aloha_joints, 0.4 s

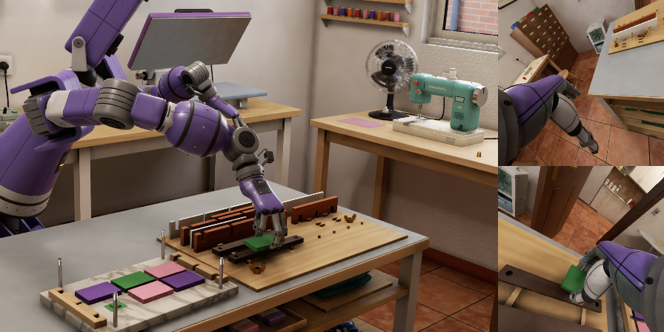R joints -38 141 47 71 76 -61 87, 667 -371 62, 0 0 -100, 65 -76 0, 47, tips 15 14 124, 24 76 126, 7 76 125, -10 43 56. L joints 58 70 -8 131 63 -89 41, 455 301 122, 0 0 -100, -100 0 0, 96, tips 15 12 123, 21 -106 124, 4 -106 125, -13 -107 122. Torso joints 362. Base. Camera 799 -1881 654, -12 96 -27, 99 13 4
[1.012, 1.226, -0.147, 2.285, 1.099, -1.558, 0.713, 1.00, 0.015, 0.012, 0.123, 0.021, -0.106, 0.124, 0.004, -0.106, 0.125, -0.013, -0.107, 0.122, -0.660, 2.452, 0.823, 1.244, 1.332, -1.072, 1.521, 0.49, 0.015, 0.014, 0.124, 0.024, 0.076, 0.126, 0.007, 0.076, 0.125, -0.010, 0.043, 0.056, 0.362, 0.000, 0.000, 0.000]

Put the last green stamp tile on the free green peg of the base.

[1.003, 1.229, -0.141, 2.280, 1.100, -1.549, 0.709, 1.00, 0.015, 0.012, 0.123, 0.021, -0.106, 0.124, 0.004, -0.106, 0.125, -0.013, -0.107, 0.122, -0.662, 2.459, 0.824, 1.239, 1.333, -1.074, 1.521, 0.34, 0.016, 0.029, 0.122, 0.023, 0.066, 0.124, 0.006, 0.071, 0.124, -0.010, 0.042, 0.056, 0.362, -0.015, -0.012, -0.078]
